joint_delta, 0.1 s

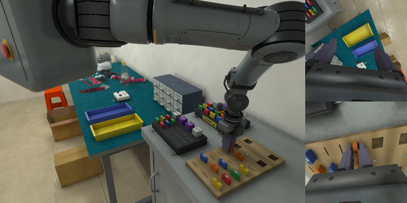R joints 82 59 -119 91 -54 -5 -124, 435 -415 40, 0 0 -100, 91 -42 0, 18. L joints 149 41 -121 138 -65 36 -152, 320 184 415, 0 0 -100, -42 91 0, 94. Torso joints 723. Base. Camera -226 -577 550, 69 57 -44, 62 -78 -3

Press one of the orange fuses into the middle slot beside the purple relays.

R500500500500500500500482 B500500500
